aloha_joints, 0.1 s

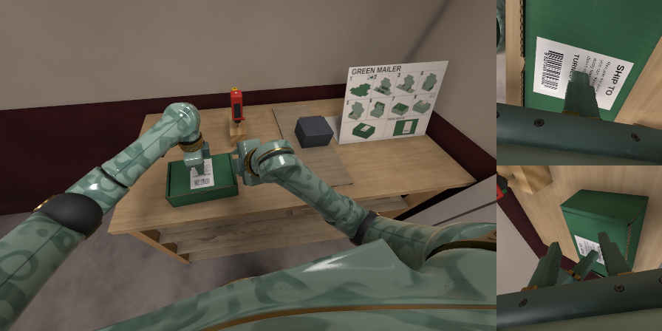R joints 23 19 -40 130 44 -109 -8, 440 -73 154, 65 26 -72, -75 3 -66, 49. L joints 60 9 -60 76 98 -129 8, 490 48 86, -4 1 -100, 100 -4 -4, 0. Torso joints 404. Base. Head -15 53. Camera 116 -19 572, 58 -16 -80, -26 -97 0
[1.043, 0.154, -1.056, 1.325, 1.715, -2.246, 0.143, 0.00, 0.405, 0.332, -0.703, 2.266, 0.775, -1.908, -0.148, 0.45, 0.404, 0.000, 0.000, 0.000, -0.261, 0.925]

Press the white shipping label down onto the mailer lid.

[1.039, 0.155, -1.057, 1.326, 1.710, -2.242, 0.138, 0.00, 0.414, 0.343, -0.679, 2.273, 0.817, -1.933, -0.147, 0.45, 0.404, 0.000, 0.000, 0.000, -0.260, 0.926]
